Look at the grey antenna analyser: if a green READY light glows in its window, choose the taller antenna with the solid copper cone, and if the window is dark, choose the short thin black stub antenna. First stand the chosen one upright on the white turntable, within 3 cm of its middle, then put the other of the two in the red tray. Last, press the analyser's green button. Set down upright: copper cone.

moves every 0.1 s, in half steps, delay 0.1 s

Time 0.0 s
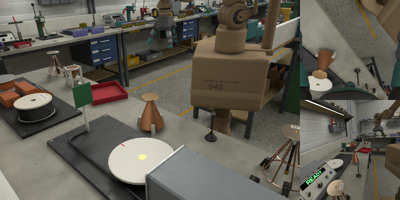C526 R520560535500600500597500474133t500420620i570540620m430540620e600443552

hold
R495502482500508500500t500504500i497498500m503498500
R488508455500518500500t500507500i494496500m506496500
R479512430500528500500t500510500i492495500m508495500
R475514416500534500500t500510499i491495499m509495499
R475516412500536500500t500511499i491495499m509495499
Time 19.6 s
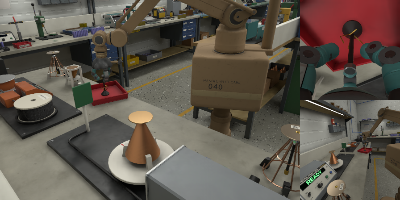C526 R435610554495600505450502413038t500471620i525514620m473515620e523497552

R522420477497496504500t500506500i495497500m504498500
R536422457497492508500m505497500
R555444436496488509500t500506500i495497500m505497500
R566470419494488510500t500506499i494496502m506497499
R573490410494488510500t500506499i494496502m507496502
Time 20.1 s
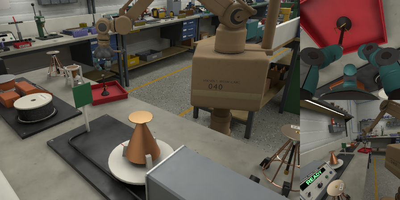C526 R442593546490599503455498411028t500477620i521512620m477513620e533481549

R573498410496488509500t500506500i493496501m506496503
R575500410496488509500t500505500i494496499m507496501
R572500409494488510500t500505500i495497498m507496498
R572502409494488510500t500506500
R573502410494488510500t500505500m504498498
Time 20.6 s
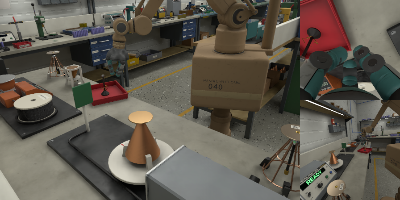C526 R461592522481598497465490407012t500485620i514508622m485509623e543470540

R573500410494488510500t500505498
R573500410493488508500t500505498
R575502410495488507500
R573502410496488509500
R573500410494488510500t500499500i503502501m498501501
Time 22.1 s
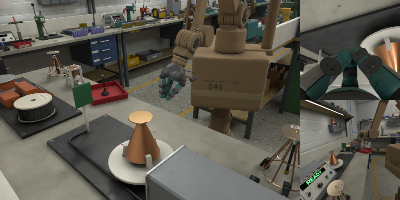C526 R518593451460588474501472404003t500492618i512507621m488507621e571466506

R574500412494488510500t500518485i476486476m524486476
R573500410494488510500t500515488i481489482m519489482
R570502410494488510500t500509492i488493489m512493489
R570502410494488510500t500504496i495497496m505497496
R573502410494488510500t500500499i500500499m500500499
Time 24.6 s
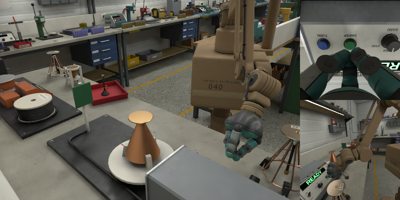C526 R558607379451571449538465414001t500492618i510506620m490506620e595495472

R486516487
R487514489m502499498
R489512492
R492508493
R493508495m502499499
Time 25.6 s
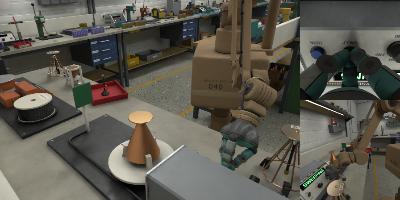C526 R555611376451570449538464415000t500492618i510506620m490506620e593501470

R522464525t500489503i508505502m491505502
R532442535t500476503i516509501m482511501
R536430540t500476502i517510499m480512500
R534430536i518510499
R528436528t500491499i512507499m490506499
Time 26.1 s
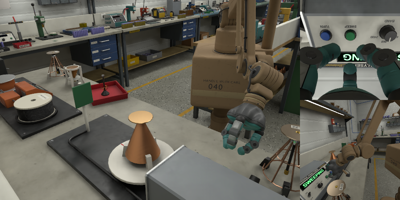C526 R562597384451571449538465415039t500468621i524514620m474515620e597486477

R520446521t500496499
R515456517
R510474511i501501500m499500500
hold
hold
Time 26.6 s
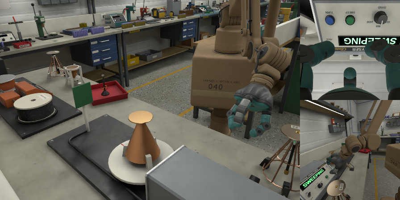C526 R566588388451571449538465414050t500464620i531518620m469518620e599478483

hold
hold
hold
hold
hold
hold
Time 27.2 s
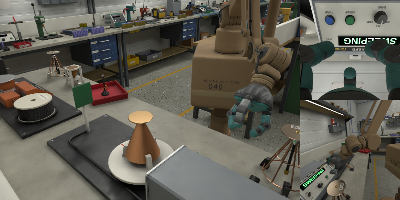C526 R566588387451571449538465414050t500464620i531518620m469518620e599478483

hold
hold
hold
hold
hold
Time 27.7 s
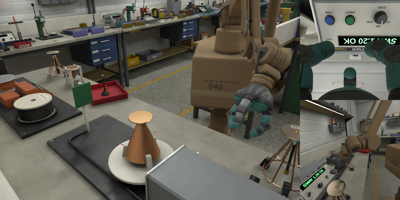C526 R566588387451571449538465414050t500464620i531518620m469518620e599478483

hold
hold
hold
hold
hold
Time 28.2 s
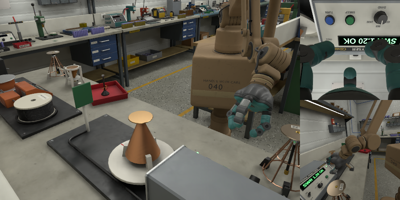C526 R566588387451571449538465414050t500464620i531518620m469518620e599478483

done
